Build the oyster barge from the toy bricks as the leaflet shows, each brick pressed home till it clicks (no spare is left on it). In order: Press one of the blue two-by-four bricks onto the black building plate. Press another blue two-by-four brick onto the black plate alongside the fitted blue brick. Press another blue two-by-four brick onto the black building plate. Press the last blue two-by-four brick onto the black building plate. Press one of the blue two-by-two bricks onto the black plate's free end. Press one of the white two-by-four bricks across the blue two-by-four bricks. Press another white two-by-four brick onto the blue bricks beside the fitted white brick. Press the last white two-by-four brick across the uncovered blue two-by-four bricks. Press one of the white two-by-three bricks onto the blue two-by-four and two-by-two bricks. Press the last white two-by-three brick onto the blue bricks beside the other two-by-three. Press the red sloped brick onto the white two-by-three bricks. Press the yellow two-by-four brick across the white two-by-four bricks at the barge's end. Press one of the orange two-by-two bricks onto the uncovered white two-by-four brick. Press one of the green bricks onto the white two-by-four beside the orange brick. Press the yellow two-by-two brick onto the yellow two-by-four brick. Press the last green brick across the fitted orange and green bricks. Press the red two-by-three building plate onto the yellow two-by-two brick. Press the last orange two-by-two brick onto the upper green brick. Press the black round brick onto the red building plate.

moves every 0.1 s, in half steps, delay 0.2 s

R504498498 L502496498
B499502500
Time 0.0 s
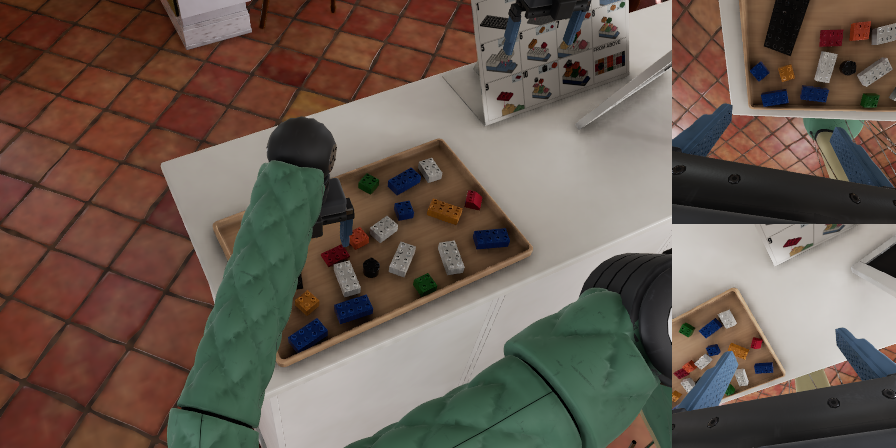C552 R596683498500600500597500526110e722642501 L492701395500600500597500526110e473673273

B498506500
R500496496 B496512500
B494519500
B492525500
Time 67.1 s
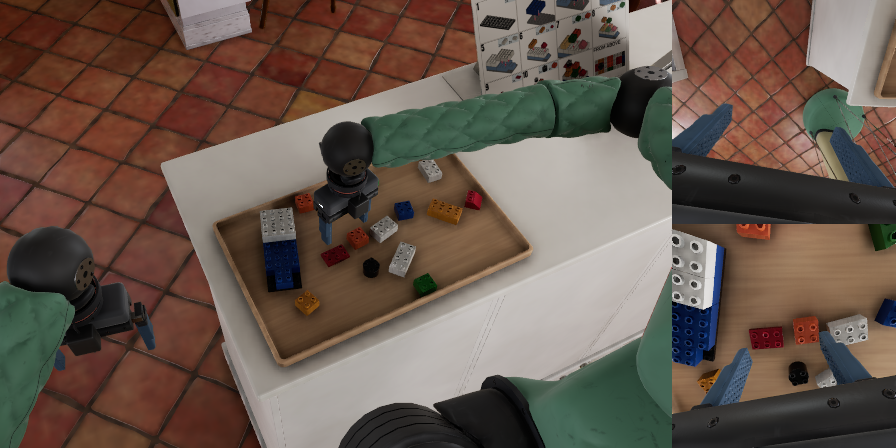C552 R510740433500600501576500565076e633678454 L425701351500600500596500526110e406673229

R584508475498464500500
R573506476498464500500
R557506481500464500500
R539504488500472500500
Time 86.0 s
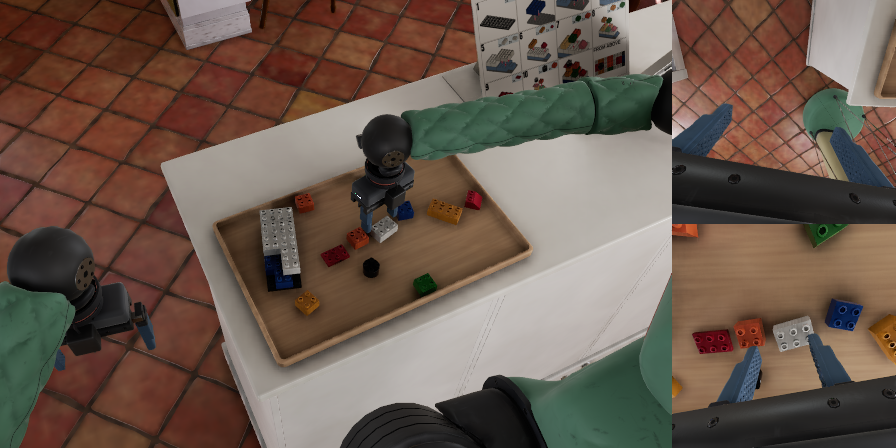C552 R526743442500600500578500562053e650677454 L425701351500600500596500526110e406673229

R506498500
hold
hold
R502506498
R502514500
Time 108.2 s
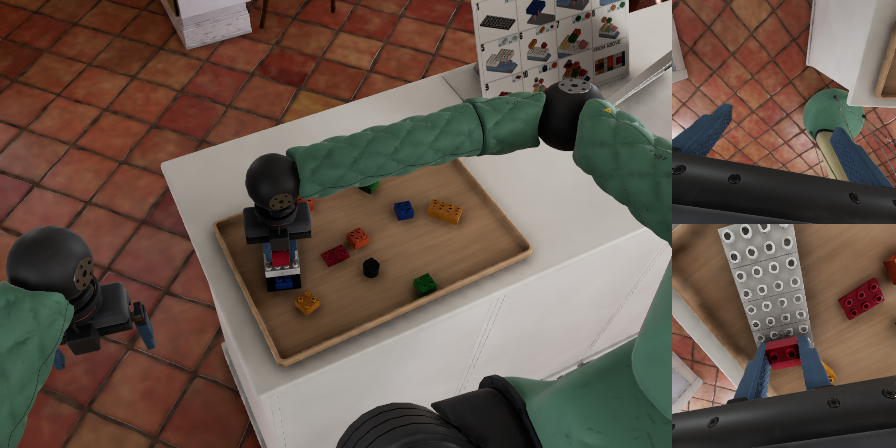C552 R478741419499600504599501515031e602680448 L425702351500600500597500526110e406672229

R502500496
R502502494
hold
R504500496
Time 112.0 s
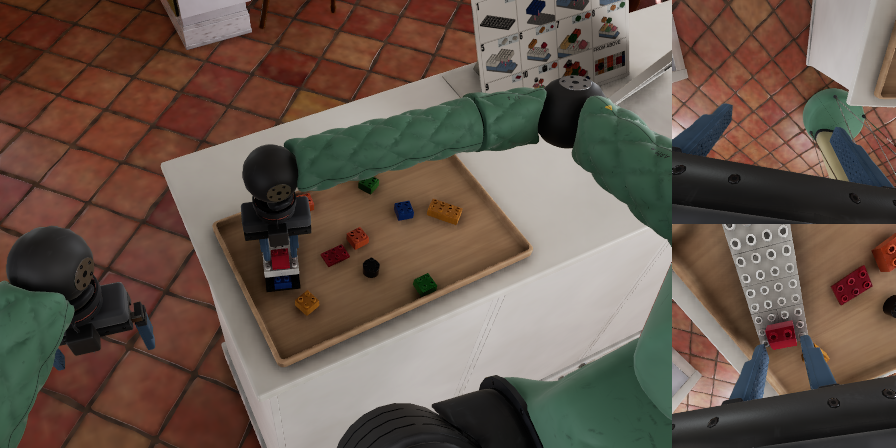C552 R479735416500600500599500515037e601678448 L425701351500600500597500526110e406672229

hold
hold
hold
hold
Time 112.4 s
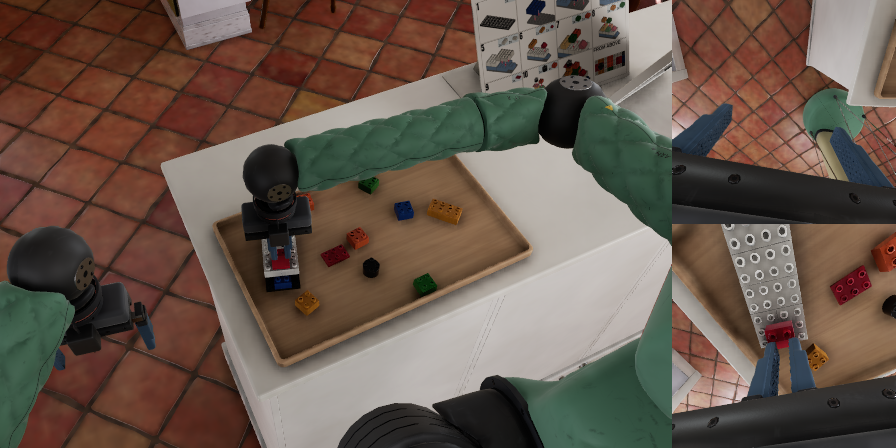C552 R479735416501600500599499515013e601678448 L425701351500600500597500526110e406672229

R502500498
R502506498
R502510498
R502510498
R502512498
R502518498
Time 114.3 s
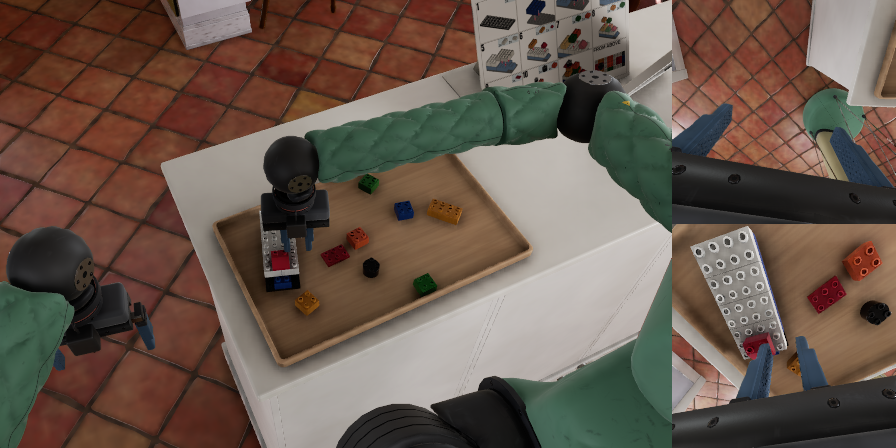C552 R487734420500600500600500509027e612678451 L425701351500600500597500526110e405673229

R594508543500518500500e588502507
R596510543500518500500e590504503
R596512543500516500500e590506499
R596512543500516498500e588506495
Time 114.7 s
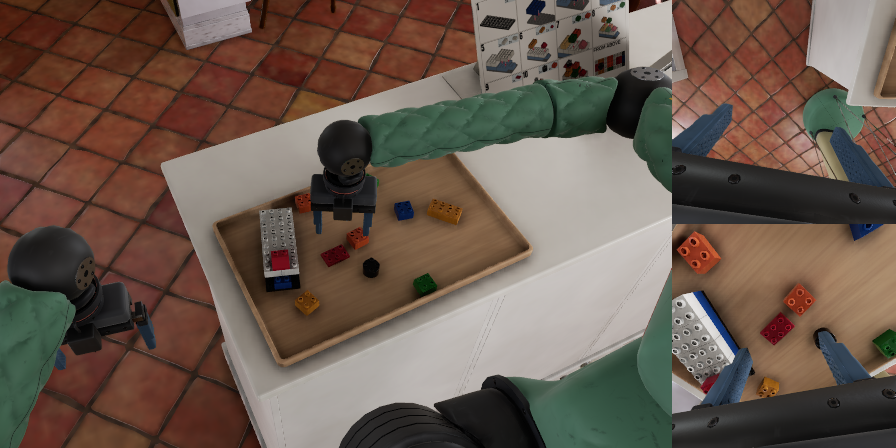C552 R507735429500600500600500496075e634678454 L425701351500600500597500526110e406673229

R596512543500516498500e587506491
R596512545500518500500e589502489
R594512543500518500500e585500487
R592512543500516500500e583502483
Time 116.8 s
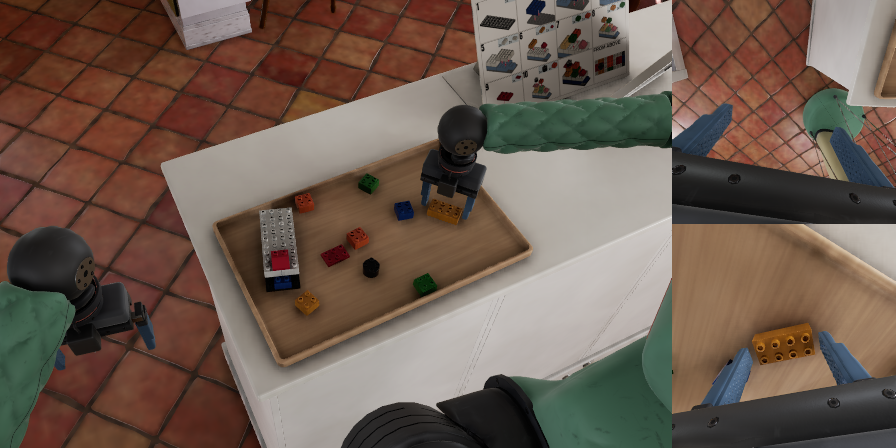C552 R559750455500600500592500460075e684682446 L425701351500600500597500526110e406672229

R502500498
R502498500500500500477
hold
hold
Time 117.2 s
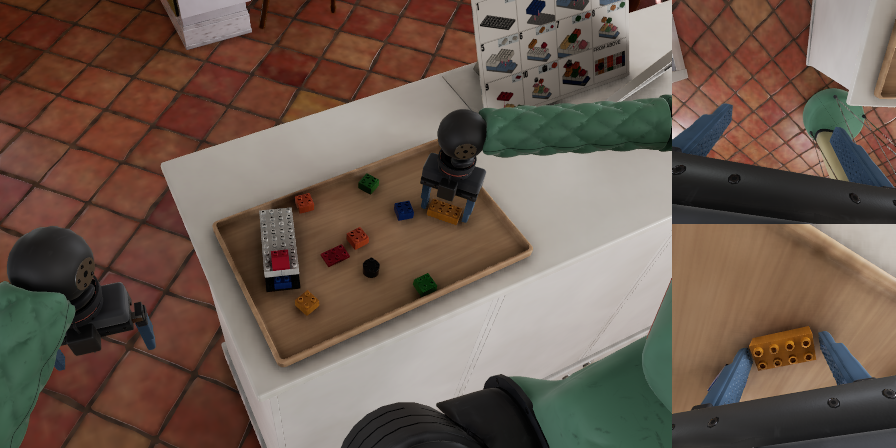C552 R559752455500600500592500460075e684683445 L425701351500600500597500526110e406673229

hold
hold
hold
hold
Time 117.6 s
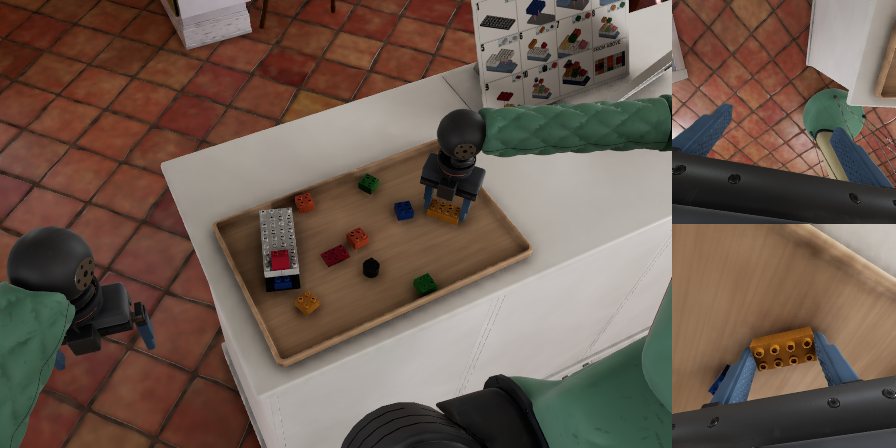C552 R559752455501600500592499460062e684683445 L425701351500600500597500526110e406673229

hold
R502482498
R500464498
R492440496500498500500e487472513
R480422493500496500500e475466519
R454420491500490500500e449468525
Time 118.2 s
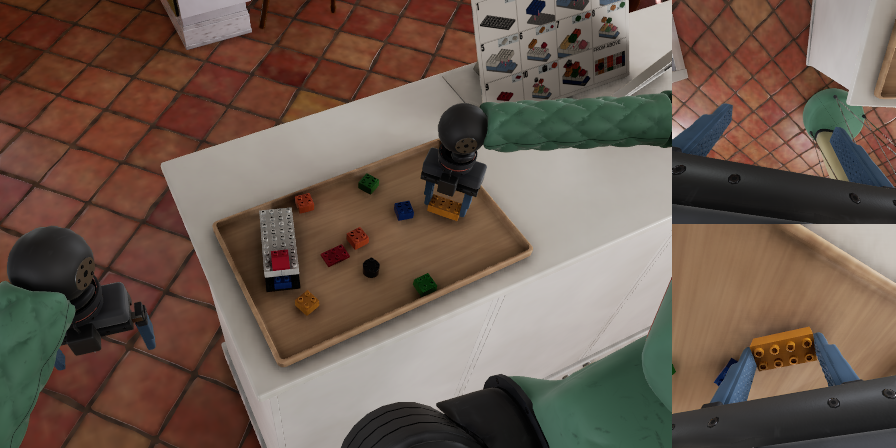C552 R559747455501600500592499460062e684682446 L425701351500600500597500526110e406673229

R429434486500486500500e420474530
R407458483500484500500
R395480482500482500500
R393494480500482500500
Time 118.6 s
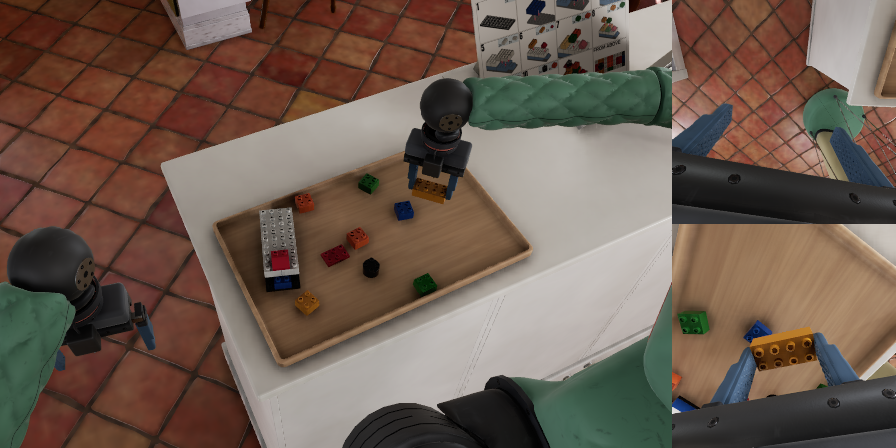C552 R546732453501600500594500467062e675674450 L425701351500600500596500526110e406673229

R397496480500484502500e387502514
R399496480500484502500
R397496480502482502500
R395498478502482502500
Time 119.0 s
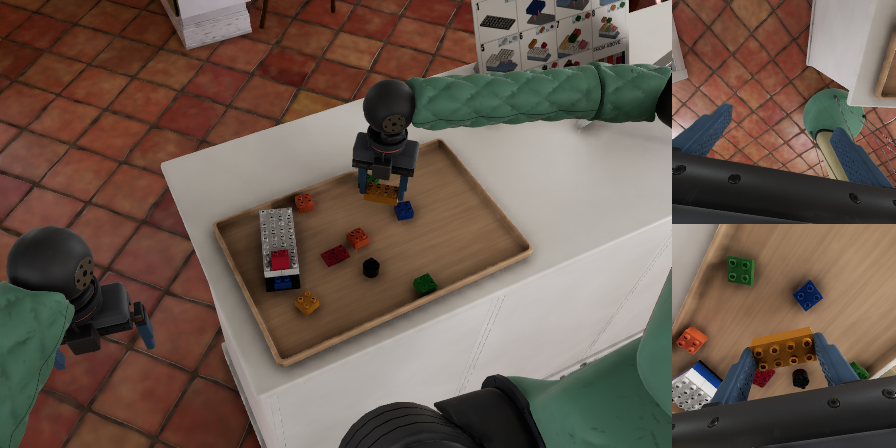C552 R523732449501600499598499480062e652674454 L425702351500600500597500526110e406673229

R393498478500484502500e382502494
R399496482500484502500e388496490
R405496483502482502500e393496486
R417498483502482500500
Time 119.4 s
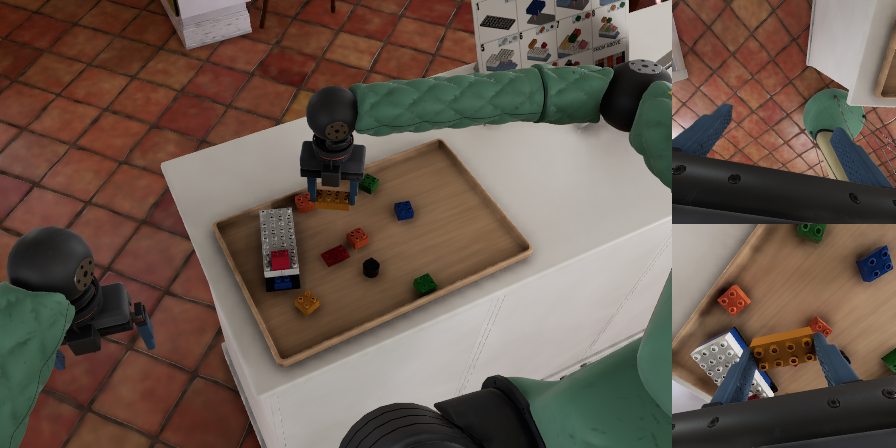C552 R502732445501600500600499491062e628675454 L425701351500600500597500526110e406673229

R431496486500484500500
R445496489500484502500
R459496490502484502500
R474496493502486502500
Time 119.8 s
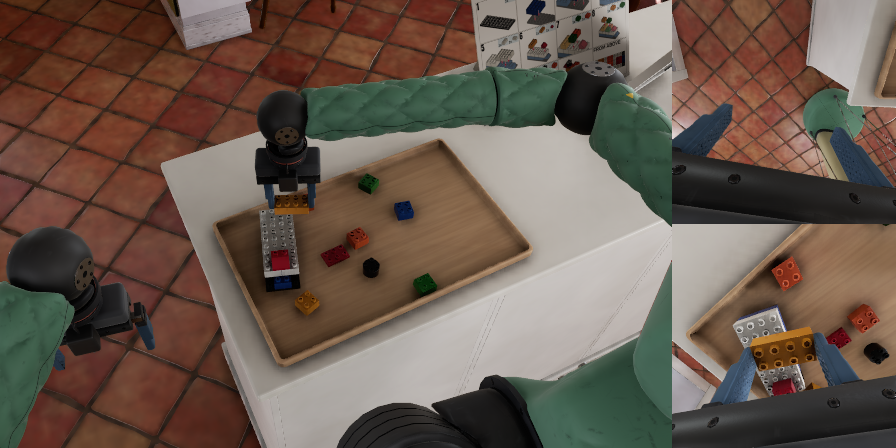C552 R481731442501600500600499506062e609674451 L425702351500600500597500526110e406672229

R484498495500490500500
R494500498
R500502498500498500500
hold
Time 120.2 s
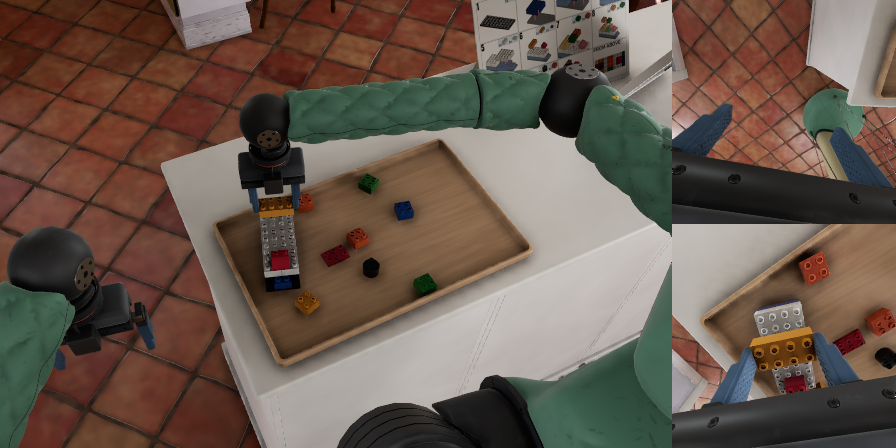C552 R476732440500600500599500514062e602673450 L425701351500600500597500526110e406672229

hold
hold
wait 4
R504510500
R502524500500502500500e488512493
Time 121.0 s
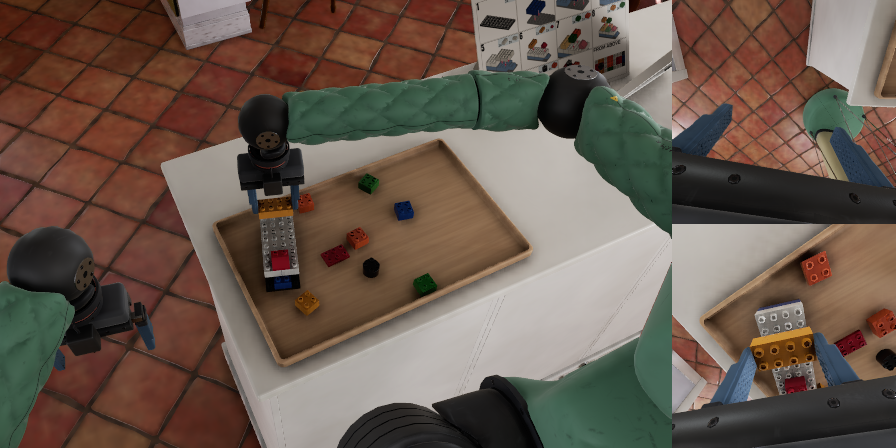C552 R475732440501600500599499515062e602674449 L425701351500600500597500526110e406672229

R502532500e486518491
R502526498e486518491
R502518498e488512493
R502510498
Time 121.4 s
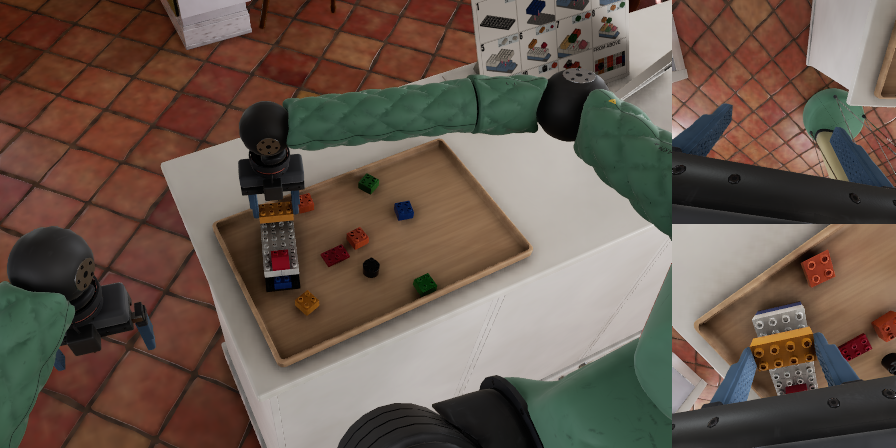C552 R475737441501600500599499514062e602676449 L425701351500600500597500526110e406672229

R504512498
R504518498
R504528498
R504534498500500500500
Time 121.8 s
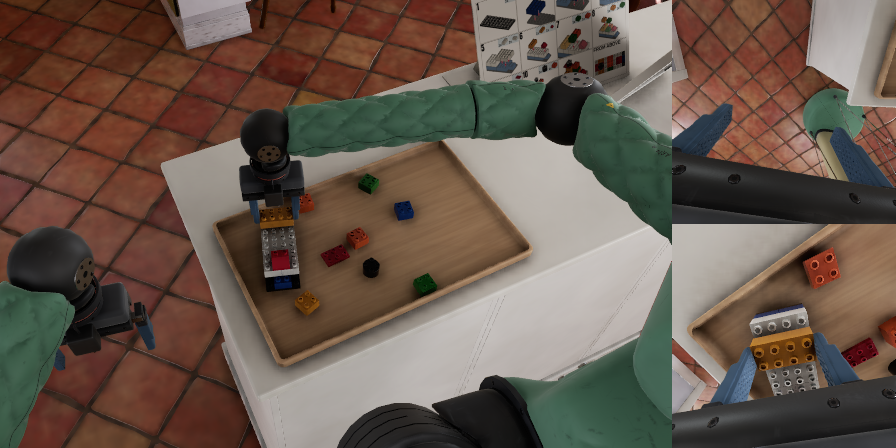C552 R475740441501600500599499514062e602677449 L425701351500600500597500526110e406673229

R504530498
hold
R504526498
hold
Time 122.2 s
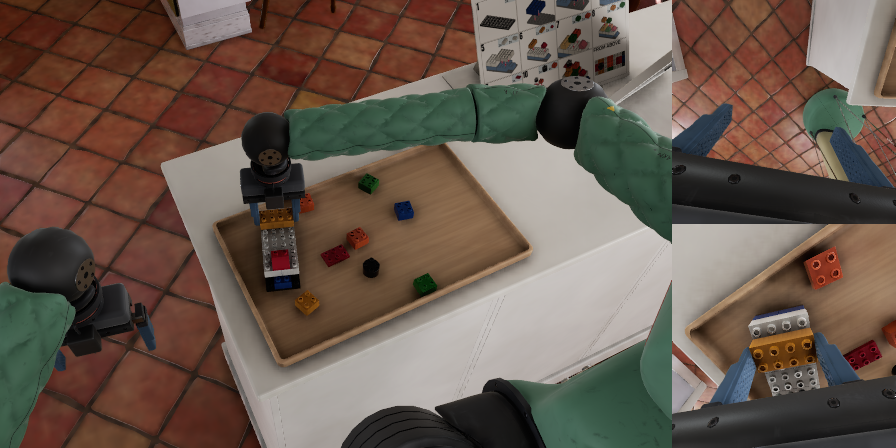C552 R475742441500600501599500514063e601678448 L425701351500600500597500526110e405672229

R504524498
R504512498
R504500498500500500510
R504498498500500500506
hold
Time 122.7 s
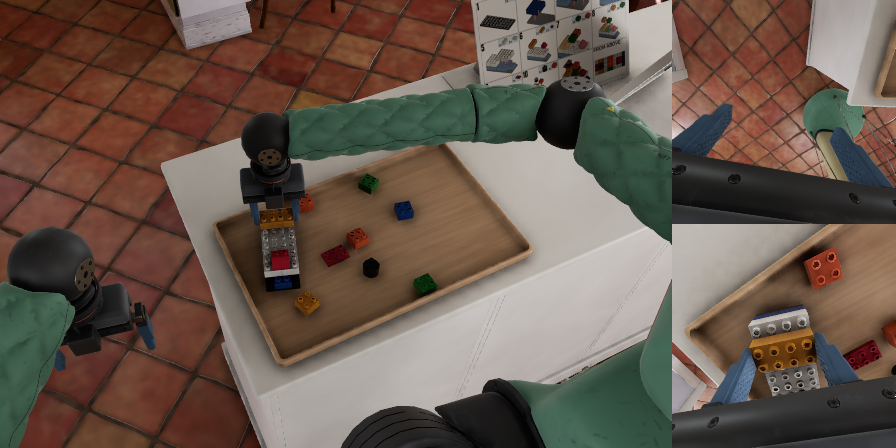C552 R475742441500600501599500514062e601678448 L425702351500600500597500526110e405672230

R504494494
R504488494
R504478496
R504466500
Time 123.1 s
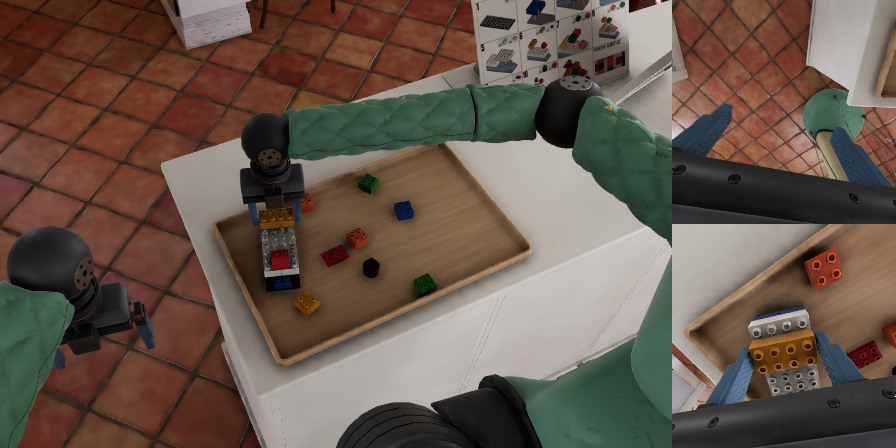C552 R475742441500600501599500514068e602678448 L425702351500600500597500526110e406673229

R506462506500498500500e490480501
R511468517500496500500e498478504
R530480540500490500500
R545496559498484500475
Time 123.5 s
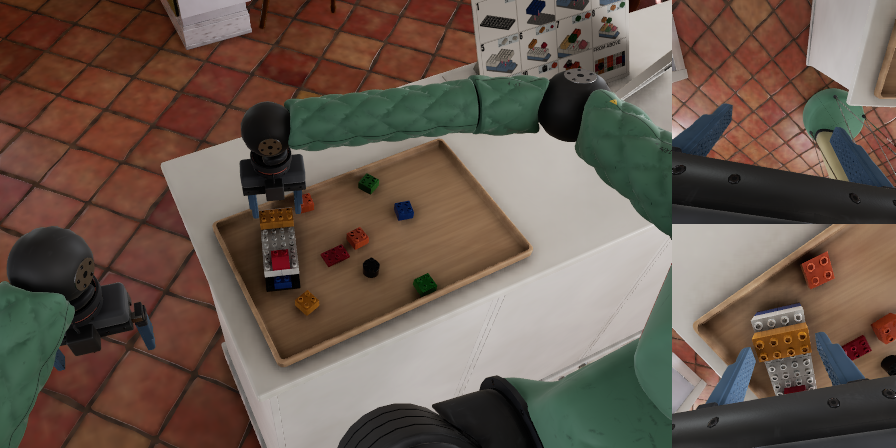C552 R476736442500600501599500515068e602675449 L425701351500600500597500526110e406673229

R549516565500482500500
R545536559500482500500
R534544542500484500500
R519538523500490500500
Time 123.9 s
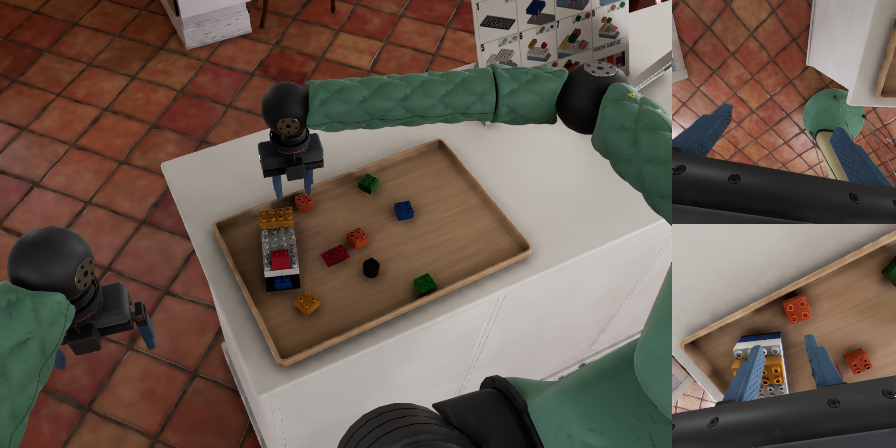C552 R483736452500600500597500525045e610674452 L425701351500600500597500526110e405672229

R508520508502494500500
hold
hold
hold
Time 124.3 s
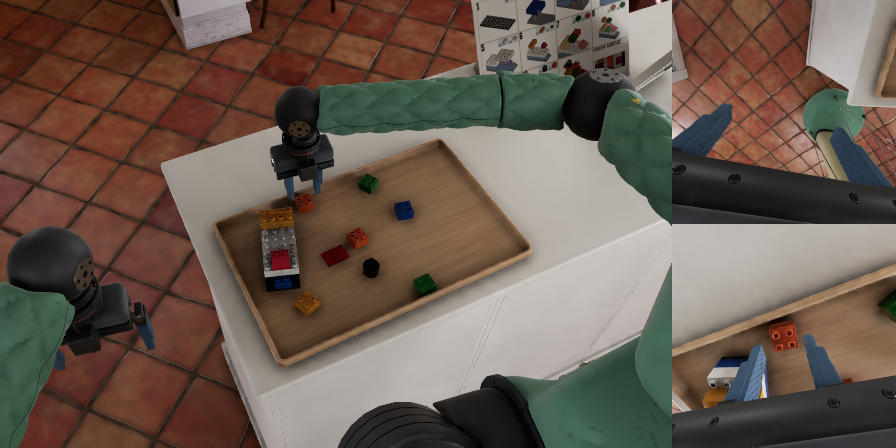C552 R488744459501600500594499534043e614677452 L425702351500600500596500526110e406673229

R504512500e486506495
R504526500e484514493
R502530500e484520491
R502526498e482516493
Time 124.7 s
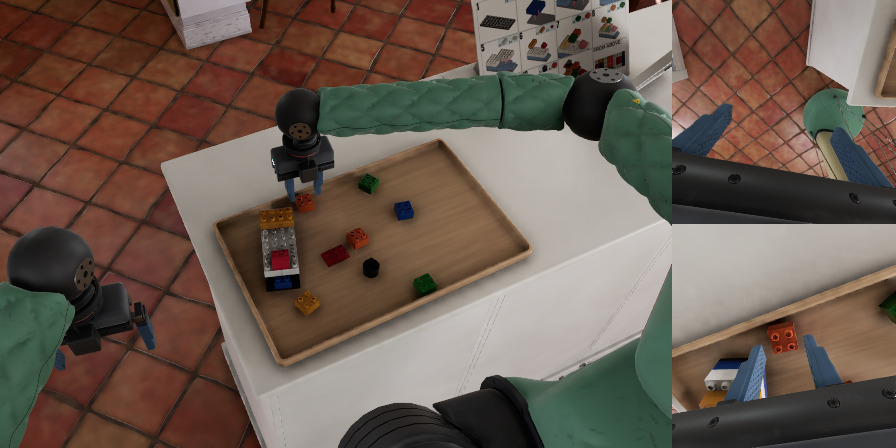C552 R488745459501600501594499533043e614677452 L425701351500600500597500526110e406673229

R502518496
R502510498
hold
hold
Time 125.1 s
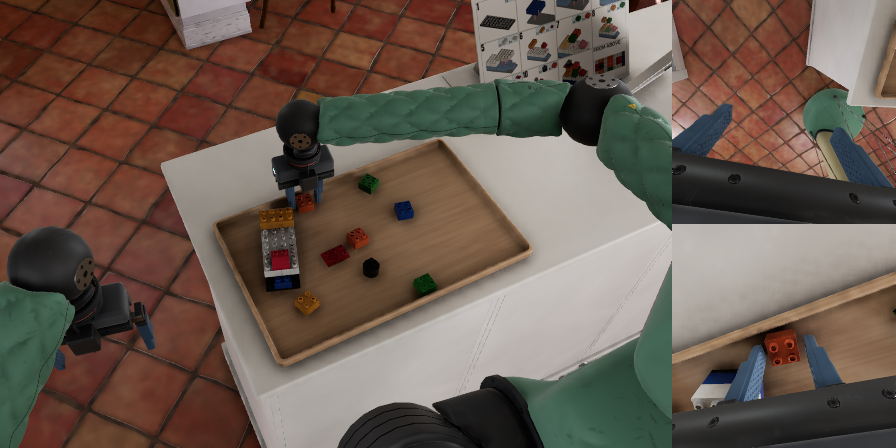C552 R488752459501600501594499533043e614680451 L425702351500600500597500526110e406673229

R502496498500500502477
hold
R504498498
hold
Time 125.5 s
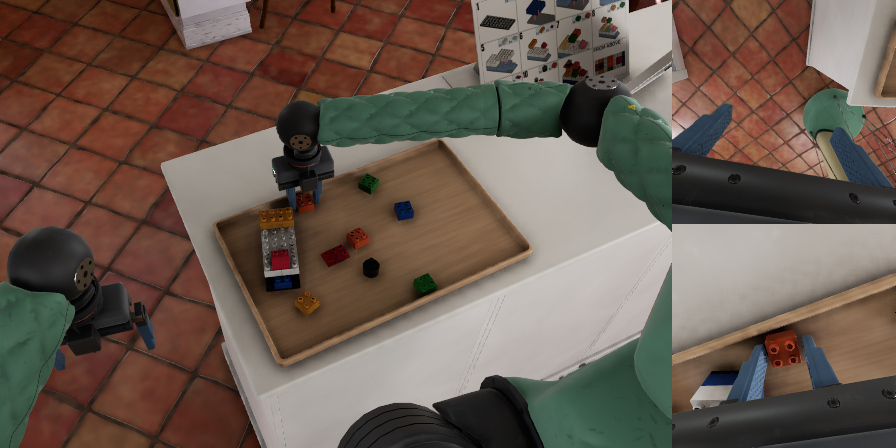C552 R488752459500600501594500534040e614680451 L425701351500600500597500526110e406673229

hold
R502498498
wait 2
R502482498
R502464498
R502438498
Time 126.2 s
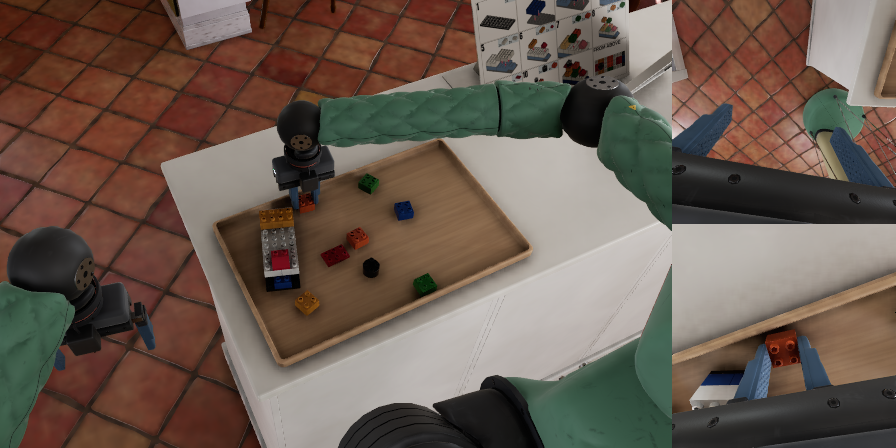C552 R488752459500600501594500533030e614680451 L425701351500600500597500526110e406673229

R502420494500502500500
R497418478500504500500e484462505
R494434458498506498500
R486458431500510500500
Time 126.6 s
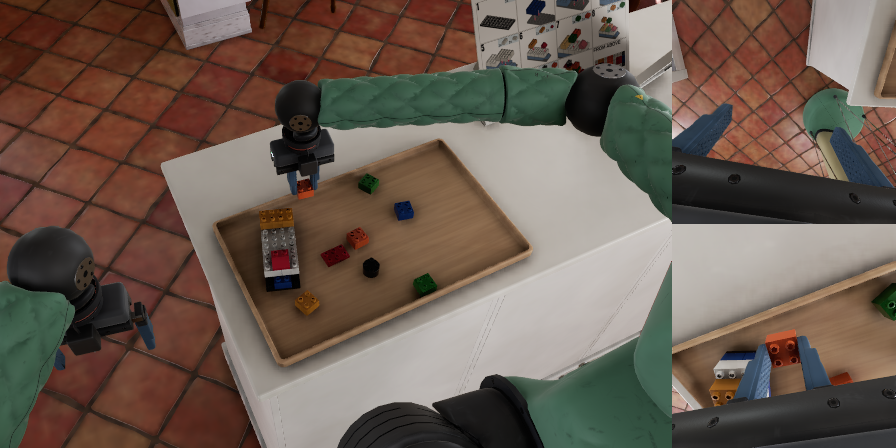C552 R488738459500600501595500532030e615675452 L425701351500600500597500526110e406673229

R483482413500512500500
R483494413500512500500
R484496423498512500500e466508490
R489498439498512500500e468508490
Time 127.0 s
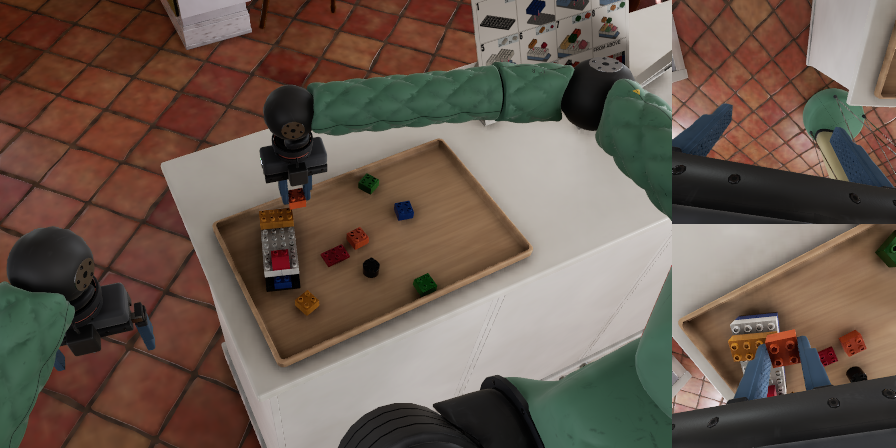C552 R484731443500600501597500525030e612672452 L425701351500600500597500526110e406673229

R493496452500512500500
R496496468500510500500
R499498480500508500500
R501500490
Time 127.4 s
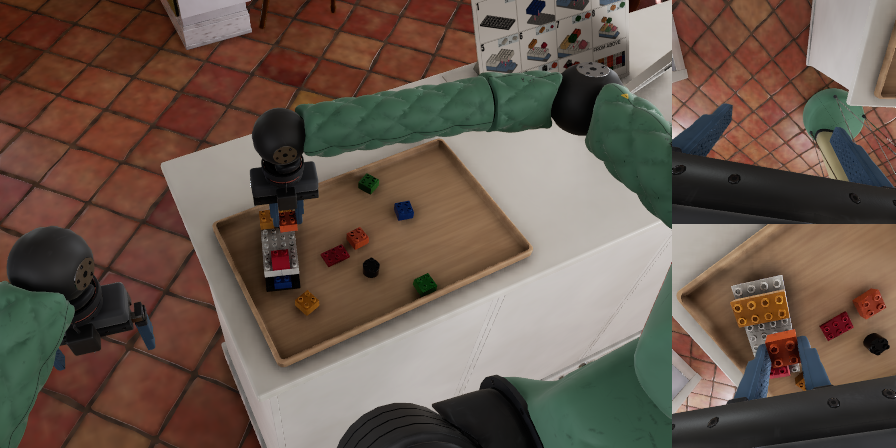C552 R481731431500600500599500516030e607673451 L425701351500600500597500526110e406672229

R502504496
hold
hold
hold
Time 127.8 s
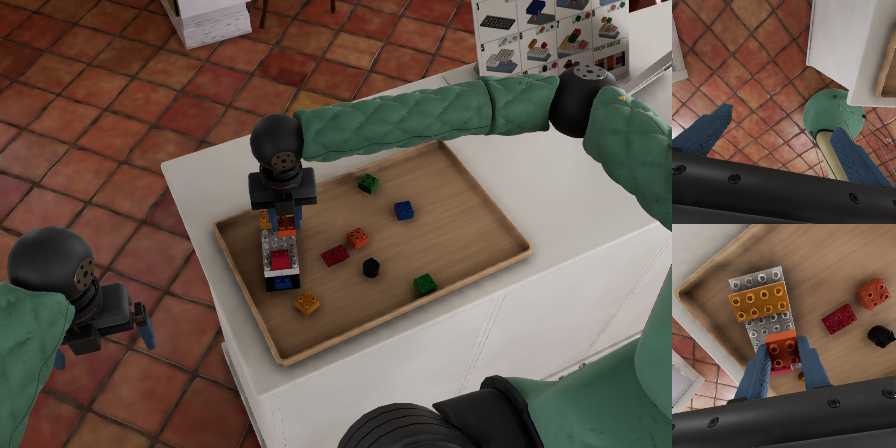C552 R481732429501600500599499514030e606674450 L425701351500600500597500526110e406672229

R502510498
R502522498
R502528498
R502528500
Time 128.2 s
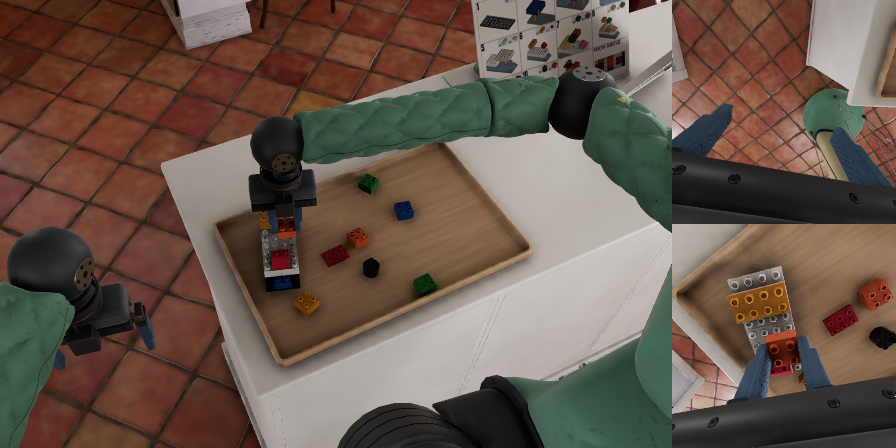C552 R481734429500600500599500514030e606675450 L425701351500600500597500526110e406672229

R502522500
R504510498
R504508496
R502510498
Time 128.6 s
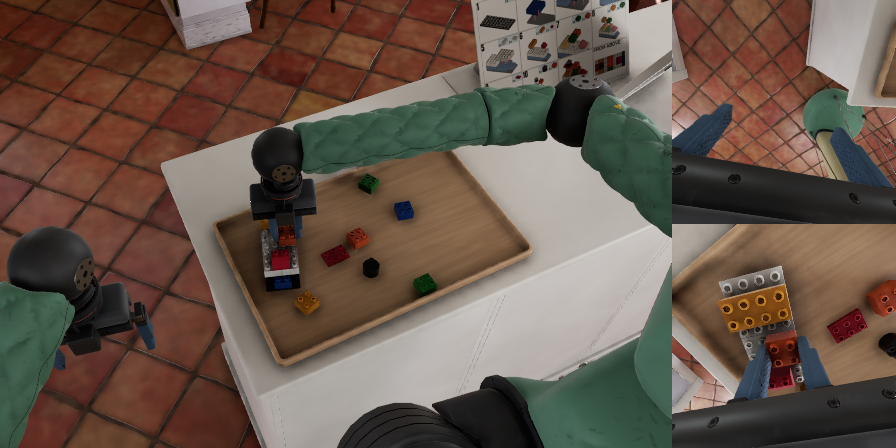C552 R481740430501600500599499514030e606679449 L425701351500600500597500526110e406672229

R502516498
R502520498
hold
R502516498
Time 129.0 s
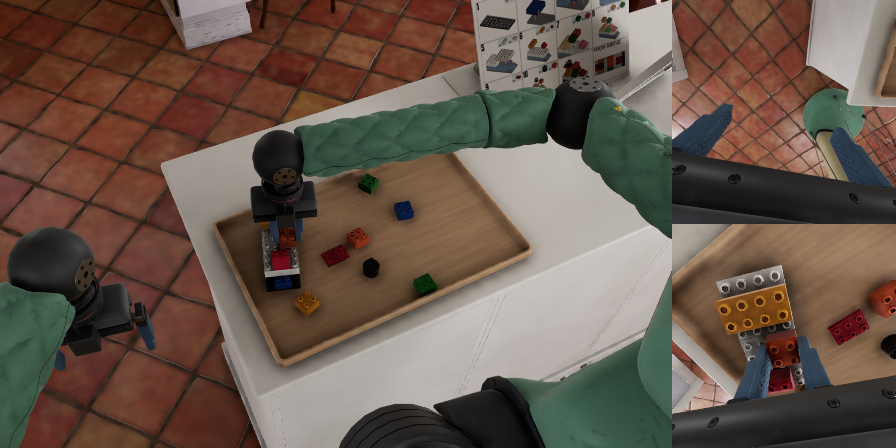C552 R481741429500600500599500514030e606680449 L425701351500600500597500526110e406672229

hold
hold
R502506498e492500498
R502498498500500500510
R502496498500500500506
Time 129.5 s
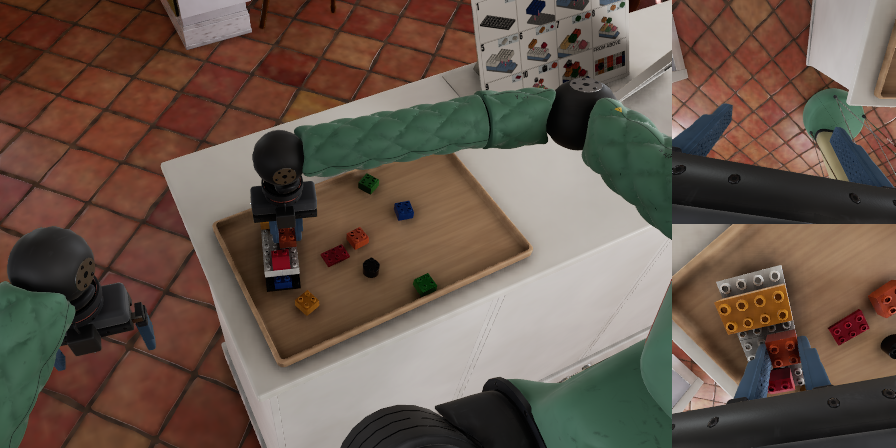C552 R481741429500600500599500514030e606680449 L425701351500600500597500526110e405672229

hold
hold
R504492496
R504482496
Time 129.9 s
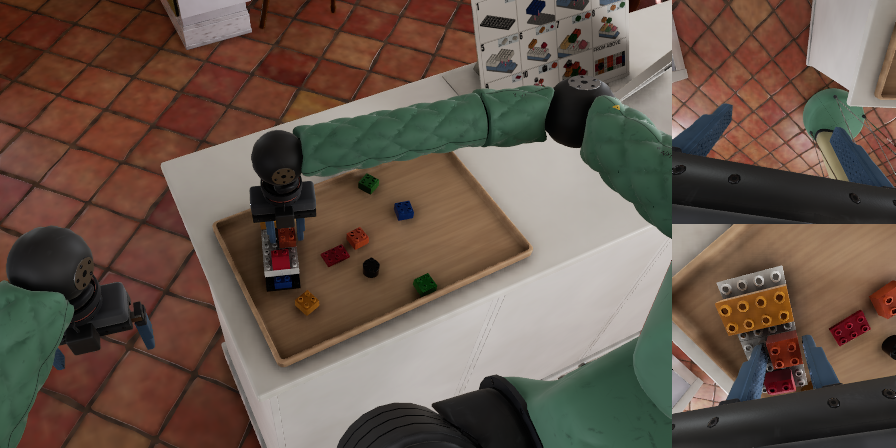C552 R481741430501600500599499514036e606679449 L425702351500600500597500526110e405672229

R504470498
R510466497500498502500
R522470493500496500500
R549480487500492500500
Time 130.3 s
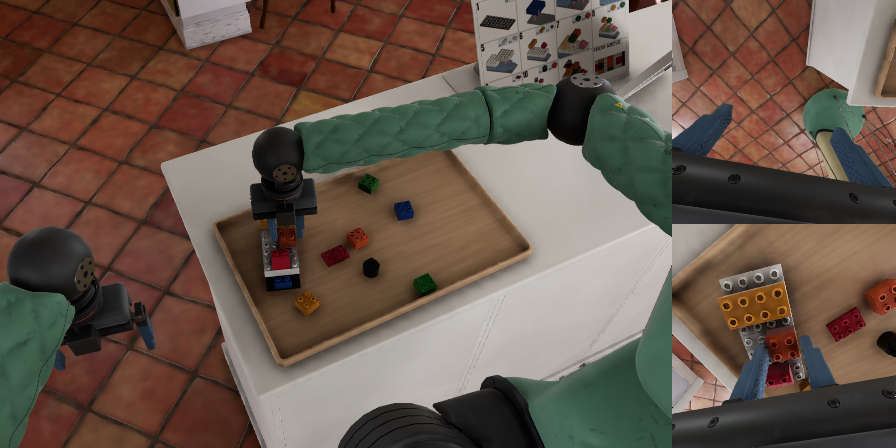C552 R481738429500600500599500514036e606677450 L425701351500600500597500526110e406672229

R575490480500488500507e553498513
R594500473500486500500e569500514
R604504470500486500500e578504510
R606510468500486500500e582510506
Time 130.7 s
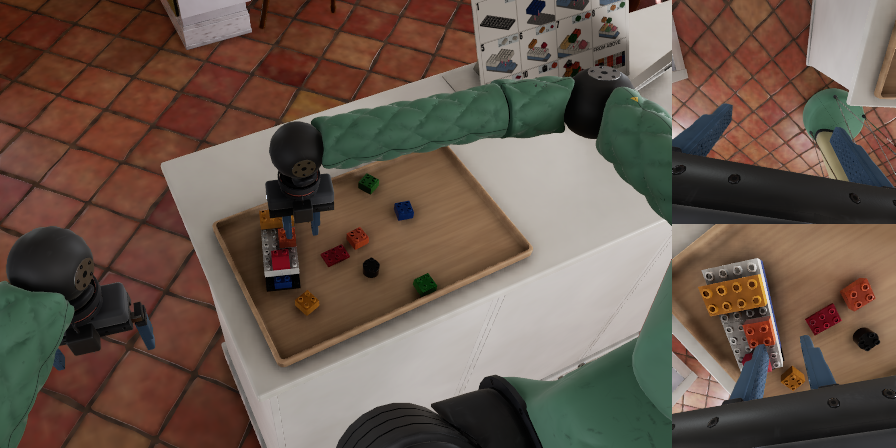C552 R491734427500600500598500520040e615676452 L425702351500600500597500526110e406672229

R608514468498486500500e586508505
R606516468498486498500e582510500
R606518470500486498500e582512497
R604520468500486500500e584508495
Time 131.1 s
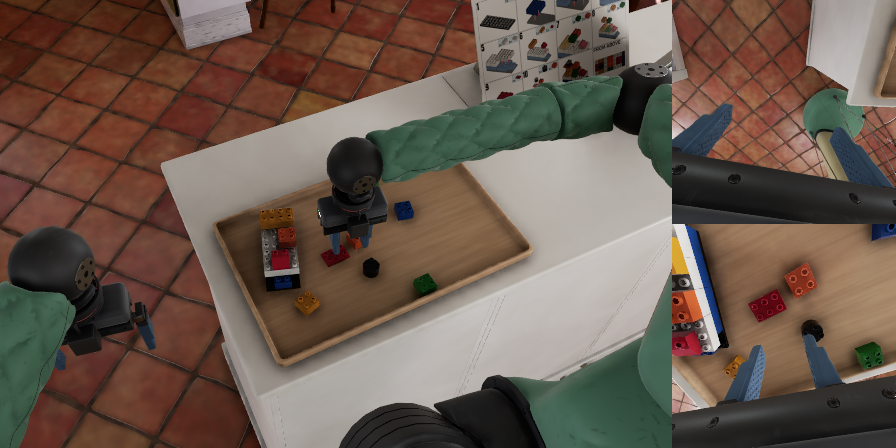C552 R513736420499600500595501530043e635676454 L425701351500600500597500526110e406673229

R598518471498486500500
R586516475498486498500
R569518480500488498500
R543512486500490500500
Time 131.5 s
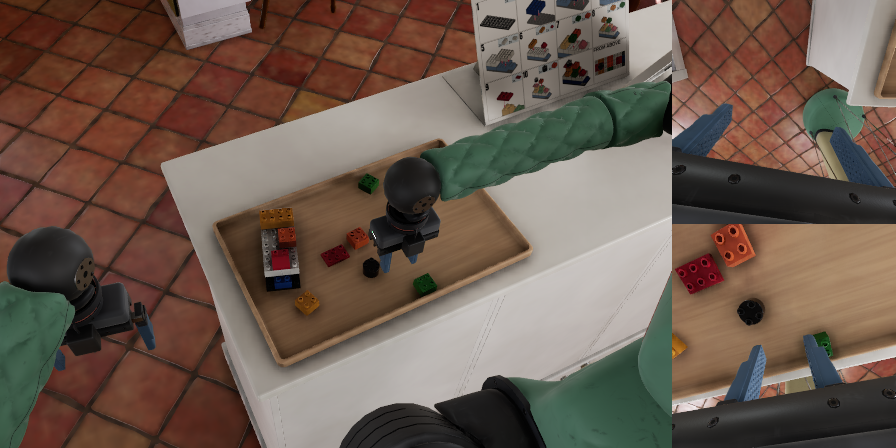C552 R532740415499600500592501539043e655678453 L425701351500600500597500526110e406673229

R527508491500492500500
R514502497
hold
hold
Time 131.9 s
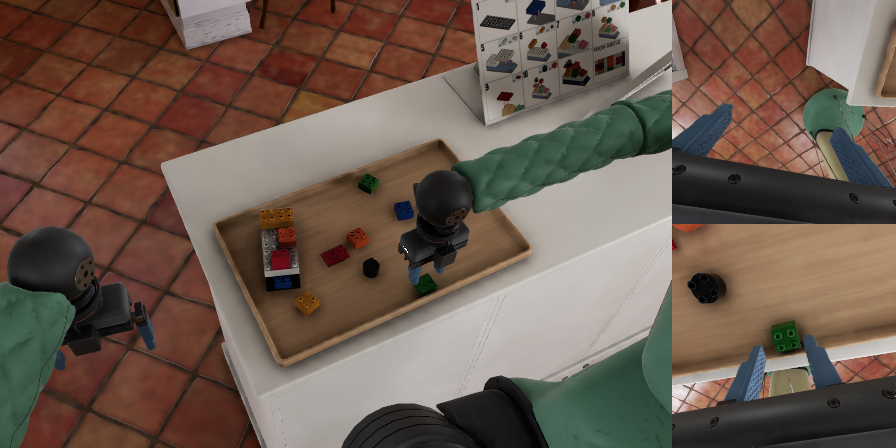C552 R545744411500600500588500547043e664679452 L425701351500600500597500526110e406673229

R502512498
R502528498
R502532498
R502526498
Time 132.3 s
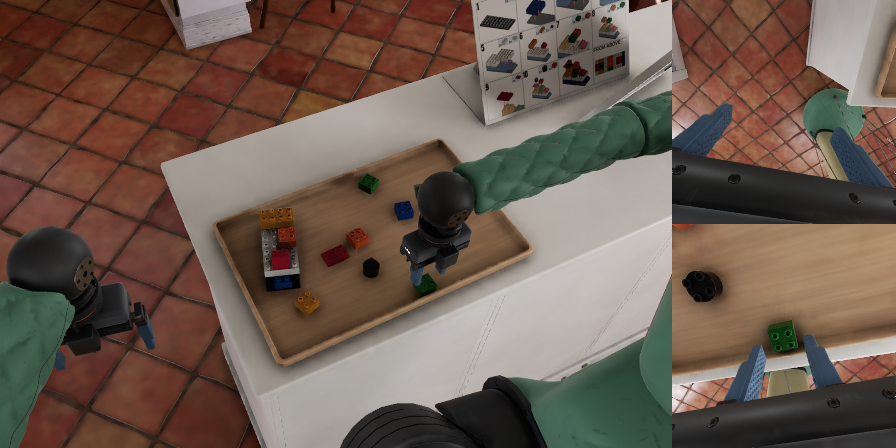C552 R546745411500600500588500547043e665679451 L425701351500600500597500526110e406673229

R502518498
R502510498
R502504498e492498502
hold
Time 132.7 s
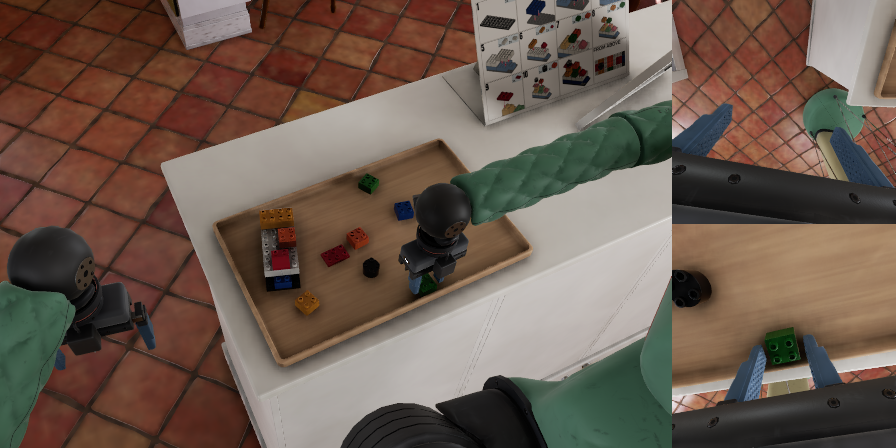C552 R546751411500600500588500547043e665683450 L425701351500600500597500526110e406673229

hold
R502496498500500500477
hold
hold
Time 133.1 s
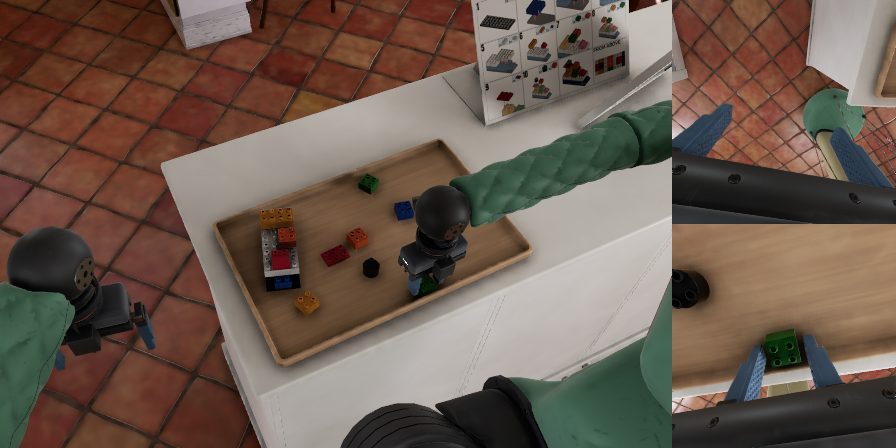C552 R546752411500600500588500547043e665683451 L425701351500600500597500526110e406672229

hold
hold
hold
R502484498
R500466500
